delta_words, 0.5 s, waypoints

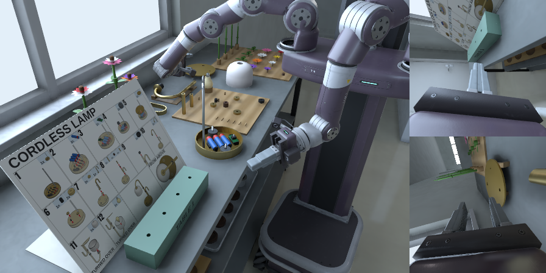R -73 526 1421, 41 21 89, -8 98 -19, 49. L 126 526 670, -88 28 -38, 26 96 10, 0. Base. Camera 1421, 0 55 84, 100 0 0

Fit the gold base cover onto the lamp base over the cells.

R right 5 down 47 away 10 cw 1 L right 0 B500500500
